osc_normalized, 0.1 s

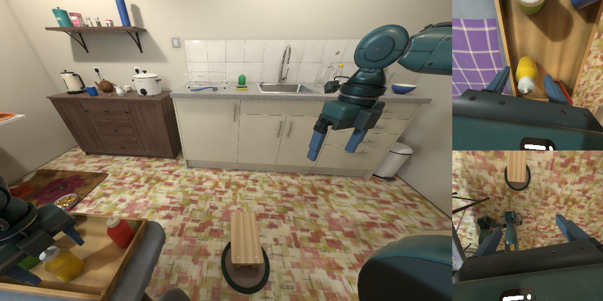R 337 -366 269, 0 0 -100, 0 -100 0, 110. L 368 296 84, 0 0 -100, 79 -62 0, 70. Base. Camera 115 -25 474, 80 -24 -55, -29 -96 0

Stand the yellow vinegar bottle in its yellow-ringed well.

[0.000, 0.000, 0.000, 0.000, 0.000, 0.000, -1.00, 0.001, -0.001, -0.037, 0.000, 0.000, 0.000, -0.27, 0.000, 0.000, 0.000]
